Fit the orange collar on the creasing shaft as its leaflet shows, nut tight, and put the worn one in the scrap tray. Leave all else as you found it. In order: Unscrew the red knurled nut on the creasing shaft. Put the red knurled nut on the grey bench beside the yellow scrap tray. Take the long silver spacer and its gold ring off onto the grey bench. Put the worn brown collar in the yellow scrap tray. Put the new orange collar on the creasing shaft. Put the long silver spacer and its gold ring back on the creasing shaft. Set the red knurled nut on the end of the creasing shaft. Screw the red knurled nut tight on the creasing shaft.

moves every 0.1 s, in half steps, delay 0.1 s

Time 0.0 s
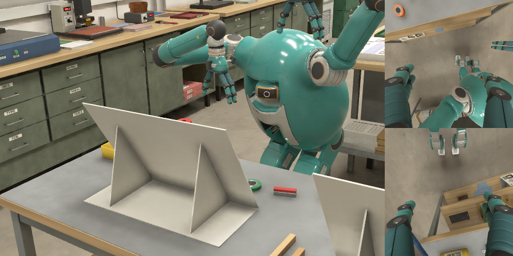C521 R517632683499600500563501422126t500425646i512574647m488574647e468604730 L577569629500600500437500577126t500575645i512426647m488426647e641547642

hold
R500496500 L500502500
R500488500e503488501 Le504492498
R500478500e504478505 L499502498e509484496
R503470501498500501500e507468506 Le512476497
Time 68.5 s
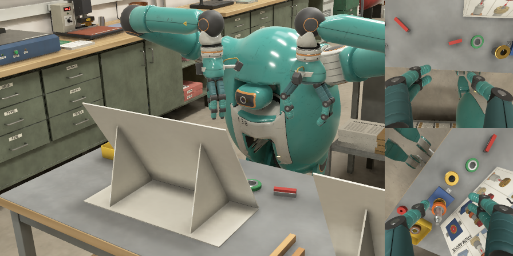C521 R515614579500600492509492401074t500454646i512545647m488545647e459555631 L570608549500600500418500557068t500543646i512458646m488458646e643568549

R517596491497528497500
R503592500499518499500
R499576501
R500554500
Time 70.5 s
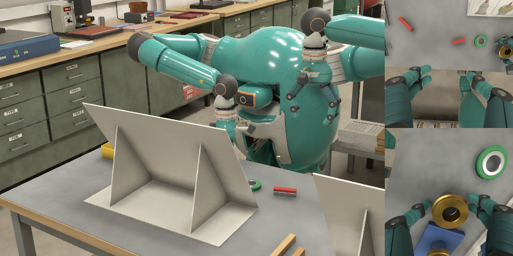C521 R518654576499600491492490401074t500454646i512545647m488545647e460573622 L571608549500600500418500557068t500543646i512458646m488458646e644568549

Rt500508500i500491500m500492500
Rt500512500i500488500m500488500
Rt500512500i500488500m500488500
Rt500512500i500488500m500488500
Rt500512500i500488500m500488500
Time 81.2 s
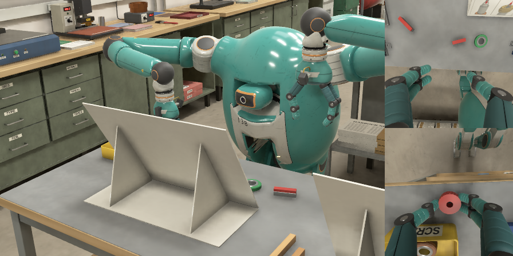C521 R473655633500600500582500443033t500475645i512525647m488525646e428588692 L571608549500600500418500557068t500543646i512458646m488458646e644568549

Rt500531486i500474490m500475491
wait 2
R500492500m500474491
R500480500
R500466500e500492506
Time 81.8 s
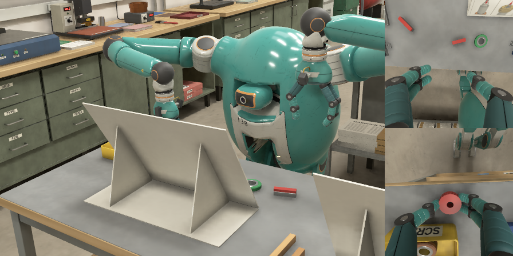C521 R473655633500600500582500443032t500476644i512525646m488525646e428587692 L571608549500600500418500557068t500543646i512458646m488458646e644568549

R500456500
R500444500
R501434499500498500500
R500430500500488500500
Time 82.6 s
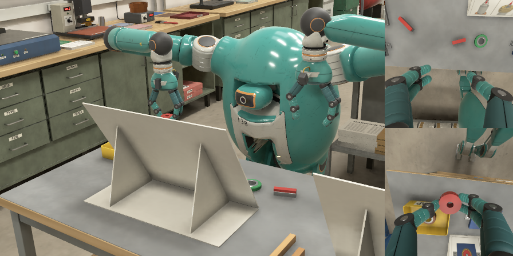C521 R473630633500600500593500462032t500476644i512525646m488525646e430578693 L571608549500600500418500557068t500543646i512458646m488458646e644568549

R503432491500408500500
R508438477500408500500e497494456
R513448463499410501500e498498435
R518464448499408501500e503496421
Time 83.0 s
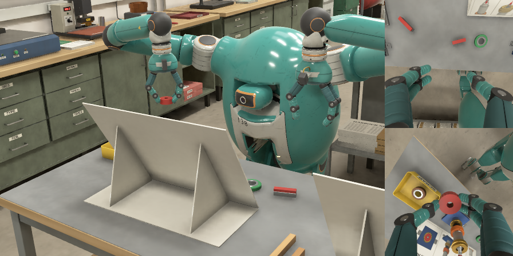C521 R474614629500600500593500536032t500476644i512525646m488525646e429576684 L571608549500600500418500557068t500543646i512458646m488458646e644568549

R522482438501410501500e507486422
R523492434500410500500e513478430
R523498434499410501500e515486432
R523500434499410501500e516482439
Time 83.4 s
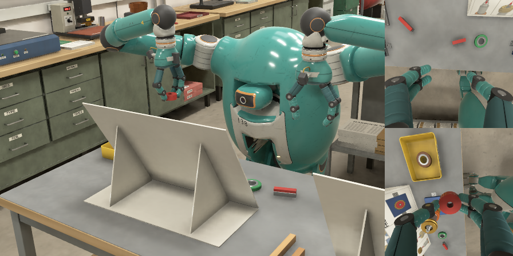C521 R478610618500600501556499583032t500476644i512525646m488525646e431573671 L571608549500600500418500557068t500543646i512458646m488458646e644568549

R522500433499410501500e519490436
R522498433497410500500e520508431
R524500433499412499500e523516428
R523502434500428500500e525512435
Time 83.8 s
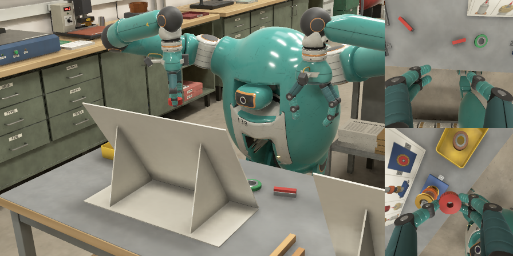C521 R483610603500600500492500600032t500476644i512525646m488525646e435572656 L571608549500600500418500557068t500543646i512458646m488458646e644568549

R520504437499448501500
R517510450499472501500
R513516466
R508518477
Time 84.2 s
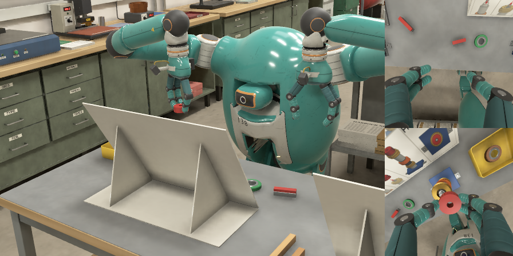C521 R487611590500600501454499589032t500476644i512525646m488525646e441574643 L571608549500600500418500557068t500543646i512458646m488458646e644568549

R504518490
R501516496
R501512499
R500508500
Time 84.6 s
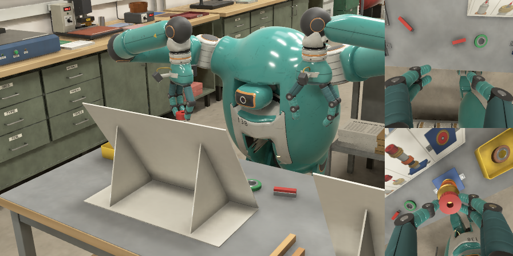C521 R489615587500600500453500588032t500476644i512525646m488525646e442577641 L571608549500600500418500557068t500543646i512458646m488458646e644568549

R500506500
hold
hold
hold
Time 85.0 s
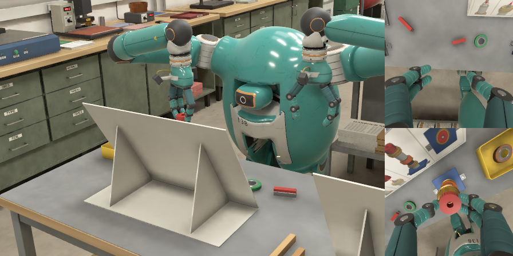C521 R489616587500600500454500589032t500476644i512525646m488525646e442577641 L571608549500600500418500557068t500543646i512458646m488458646e644568549

R501502499
R503506497
R503508497
R501508499t500529487i500474490m500474490
hold
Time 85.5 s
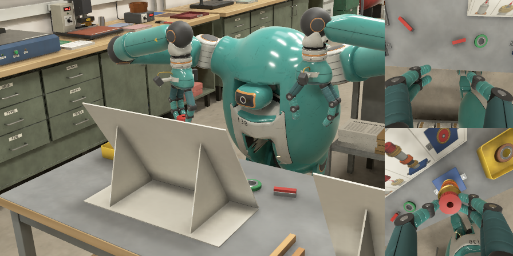C521 R489617586500600500454500589032t500476644i512525646m488525646e442578640 L571608549500600500418500557068t500543646i512458646m488458646e644568549

R500504500
hold
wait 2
R500502500
R500506500499506499500
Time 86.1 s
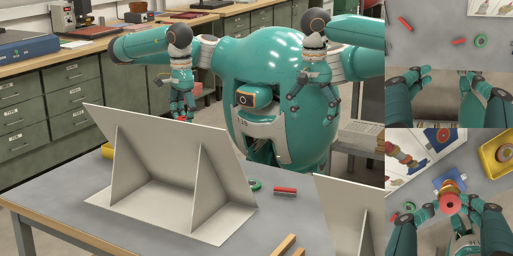C521 R489618586500600500454500589032t500476644i512525646m488525646e442578640 L571608549500600500418500557068t500543646i512458646m488458646e644568549

R500506500499544499500
R500502500500586500500
R501502499501608499500e499482507
R500502500501610499500
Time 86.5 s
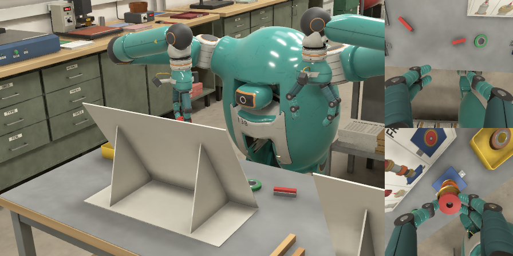C521 R489619586500600500495500600032t500475645i512524646m488524646e441577641 L571608549500600500418500557068t500543646i512458646m488458646e644568549

R500502500500608500500
R500502500500610500500
R500502500499608499500e500486506
R500502500500610500500
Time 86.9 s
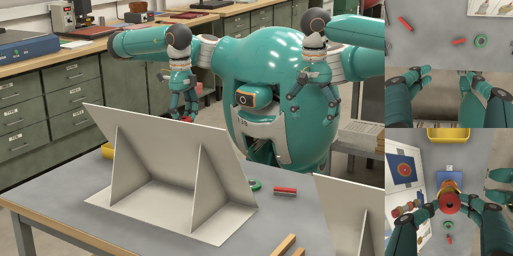C521 R489619586500600501561499579032t500475645i512524646m488524646e441575642 L571608549500600500418500557068t500543646i512458646m488458646e644568549

R500502500500610500500
R501502499500610500500e502480507
R503502500500608500500
R503502500500608500500
